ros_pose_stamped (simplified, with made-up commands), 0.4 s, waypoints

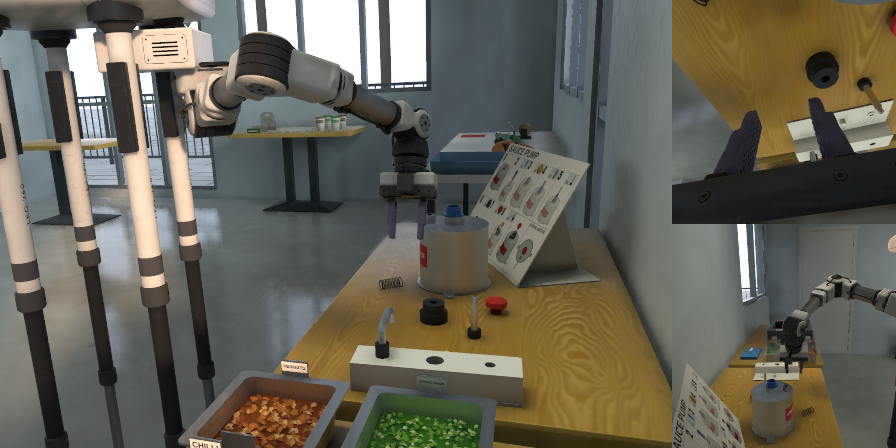R 651 -191 154, -11 -36 -93, 95 -30 0, 46. Base. Camera 519 -1324 467, -1 97 -25, 100 0 -5
pose: {position: {x: 0.6511, y: -0.1906, z: 0.1543}, orientation: {x: 0.792, y: 0.579, z: -0.155, w: 0.114}}
gripper: {position: 0.0465}
base: {forward: 0.0000, left: 0.0000, turn_left: 0.000}

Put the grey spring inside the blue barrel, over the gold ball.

pose: {position: {x: 0.6345, y: -0.1682, z: 0.1327}, orientation: {x: 0.641, y: 0.739, z: -0.132, w: 0.159}}
base: {forward: 0.0000, left: -0.0001, turn_left: 0.000}
